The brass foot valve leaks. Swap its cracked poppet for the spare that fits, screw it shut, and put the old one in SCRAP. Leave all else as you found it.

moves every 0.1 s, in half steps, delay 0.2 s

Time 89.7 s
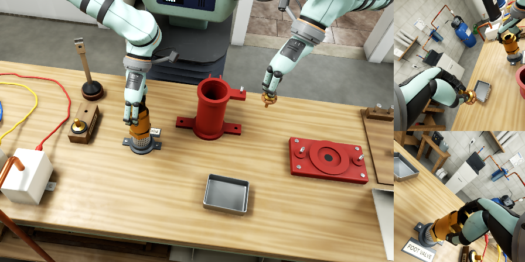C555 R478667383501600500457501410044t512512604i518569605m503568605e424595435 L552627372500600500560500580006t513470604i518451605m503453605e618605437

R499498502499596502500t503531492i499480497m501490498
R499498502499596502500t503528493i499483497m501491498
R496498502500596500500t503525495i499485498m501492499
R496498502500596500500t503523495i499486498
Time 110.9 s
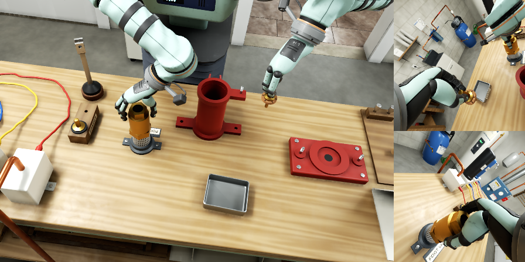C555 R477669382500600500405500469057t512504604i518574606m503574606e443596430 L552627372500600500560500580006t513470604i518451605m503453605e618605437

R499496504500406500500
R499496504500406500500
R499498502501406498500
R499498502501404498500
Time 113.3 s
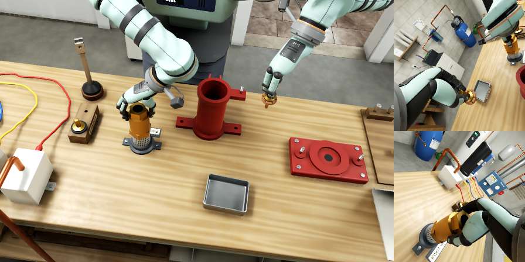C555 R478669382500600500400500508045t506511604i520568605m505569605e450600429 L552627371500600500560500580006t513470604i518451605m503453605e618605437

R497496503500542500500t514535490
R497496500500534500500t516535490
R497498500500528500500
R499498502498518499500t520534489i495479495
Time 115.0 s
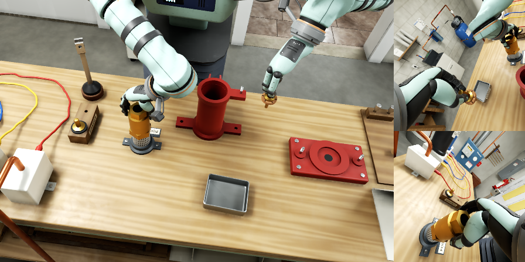C555 R478669382500600500411500545053t503508603i521573606m504573606e455604427 L552627372500600500560500580006t513470604i518451605m503453605e618605437

R497494503t505499501i498498500m500499500 L497498500500498500500
R497472503i499497500 L495510493503494505500
R498450506t502501500 L492526485508492512500
R498436509500498500500 L488540474513488519500
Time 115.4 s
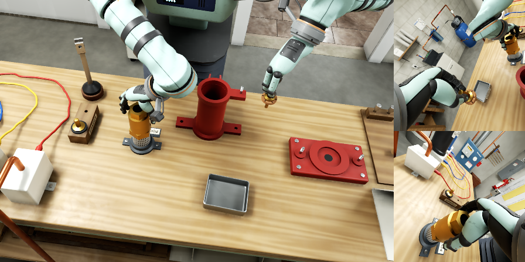C555 R478668382500600500411500545066t511500604i518579605m504579605e455603428 L551628371499600500559500581006t513470604i518451605m503453605e618606436

R499430513500494500500 L486550467514482523500
R501430533500486500500 L486556464514480523500i500506498
R504432554500476500500 L488558465513482525500t501492497i500507497
R506436566500470500500e468442531 L486556467512482526500t501490497m500504498e492530482
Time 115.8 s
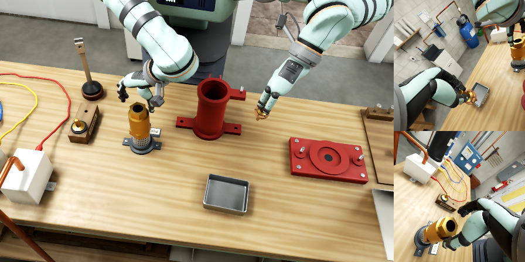C555 R478654384500600500409500542064t512501604i518578605m504578605e454592432 L549638365484598509550500587006t513470604i518451605m503453605e617611433

R507442568502468501500e471450530 L486554467510480525500t501489497i499507497
R505458552503476500500 L485556466509480526500i499506498
R504476532503486500500 L485558466509482526500
R501488514500494500500 L486558464508482528500
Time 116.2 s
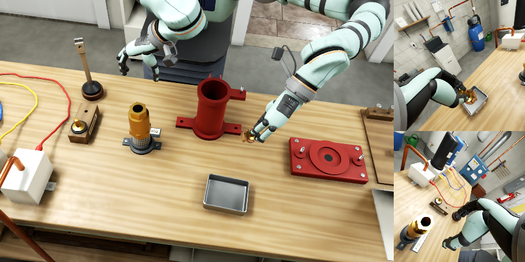C555 R480641397500600499402500521064t512501604i518578605m504578605e447580439 L545650357464592515537500593005t513470604i518452604m503453605e616618429

R498494506500498500500 L486558464508480528500
L485558468506480527500t501491497
L485558471503482527500t501492497
R499498504 L488554477502486523500i499506498
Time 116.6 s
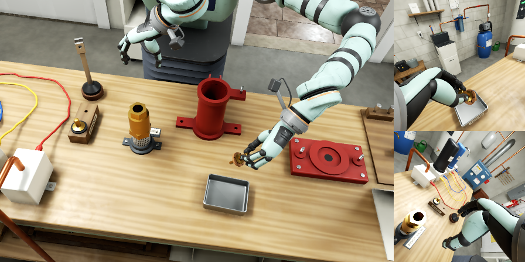C555 R480639400500600500401500517064t512501604i518578605m504578605e446579440 L542664348443581515524499597005t513470604i518452605m503453605e613628426

L492550485502490515500t501493498
L494538492501494508500t501492498
L496524499t501491497
L497508503
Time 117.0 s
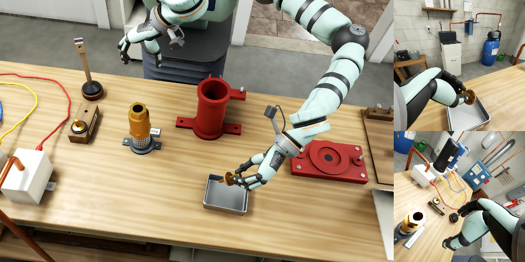C555 R480639400500600500401500517064t512501604i518578605m504578605e447579440 L539676343431572511515500599005t513470604i518452605m503453605e611638425

hold
L500496503
L499496502500498500500
hold
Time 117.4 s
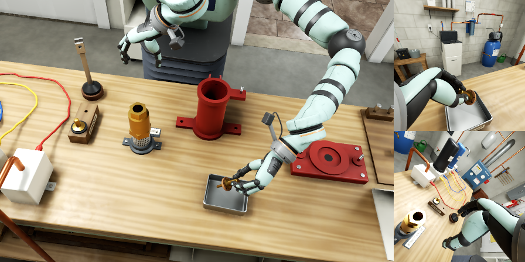C555 R480639400500600500401500517064t512501604i518578605m504578605e447579440 L539678343430571510515500599005t513470604i518452605m503453605e611639425

hold
L499512504
L500530506
L502536504
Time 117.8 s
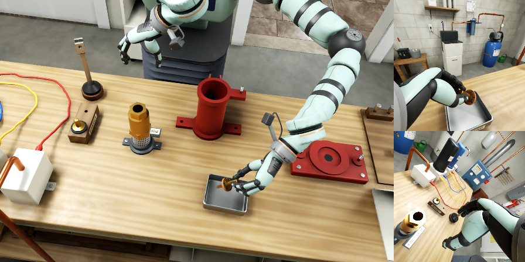C555 R480639400500600500401500517064t512501604i518578605m504578605e447579440 L539680343430571510514500599005t513470604i518452605m503453605e611639425

L500532503
L497524503
L497516503
hold
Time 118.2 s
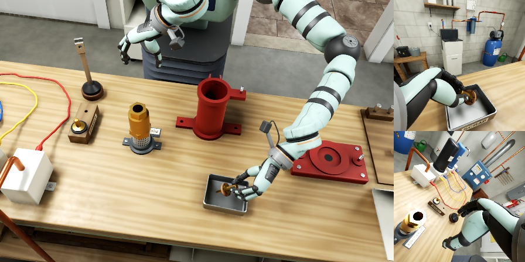C555 R480639400500600500401500517064t512501604i518578605m504578605e447579440 L540688343430571510514500599005t513470604i518452605m503453605e610644425

hold
L499496504
hold
Lt500493498i500505498m500502499
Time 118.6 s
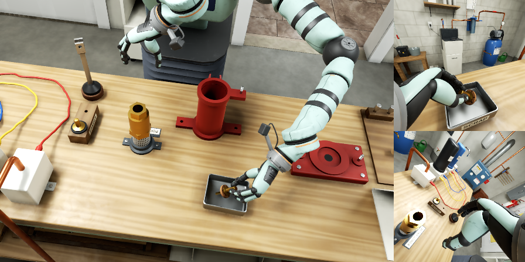C555 R480639400500600500401500517064t512501604i518578605m504578605e447579440 L539689343430571510514500599005t513470604i518452605m503453605e610645425

Lt500498500i500502500m500501500
Lt500501500i500499500m500499500
Lt500501500i500499500m500499500
Lt500502500i500498500m500498500
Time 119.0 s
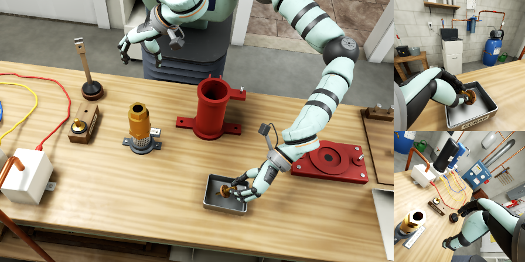C555 R480639400500600500401500517064t512501604i518578605m504578605e447579440 L540689343430571510514500599007t513471605i518451605m503452605e610645425

Lt500502500i500497500m500497500
Lt500505500i500494500m500493500
Lt500507500i500492500m500491500
hold
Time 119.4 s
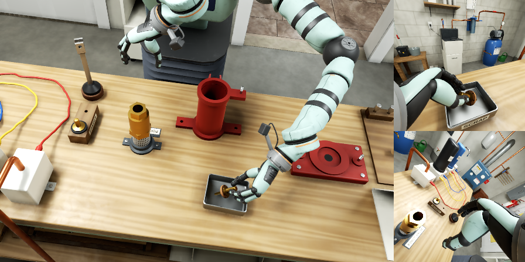C555 R480639400500600500401500517064t512501604i518578605m504578605e447579440 L540689343430571510514500599014t513474604i518448605m503448605e610645425

hold
Lm501499500
hold
L499494502
L504480501e498488496
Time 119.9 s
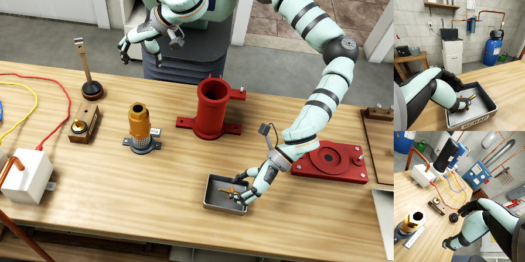C555 R480639400500600500401500517064t512501604i518578605m504578605e447579440 L540689343430571510514500599026t512480604i518442605m504441605e610645425

L510462501
L513452503500500497500
L510446506499502492500t500503500i500497500m500497500
L508438512497502482500t500508500i500492500m500492500
